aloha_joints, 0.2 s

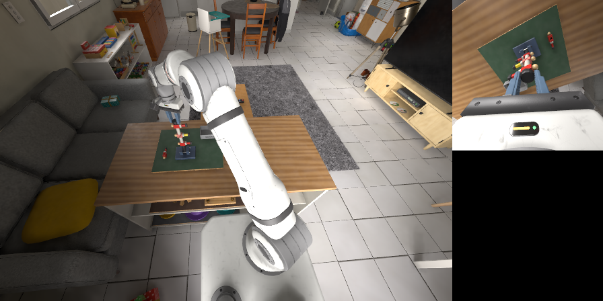R joints -31 42 75 1 63 52, 610 336 1042, 0 1 -100, 36 93 1, 28. Torso joints 556. Base. Camera -2 143 1580, 60 -6 -80, -9 -100 0
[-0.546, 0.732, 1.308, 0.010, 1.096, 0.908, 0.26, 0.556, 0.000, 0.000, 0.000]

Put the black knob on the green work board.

[-0.548, 0.734, 1.304, 0.002, 1.106, 0.460, 0.18, 0.556, 0.000, 0.000, 0.000]
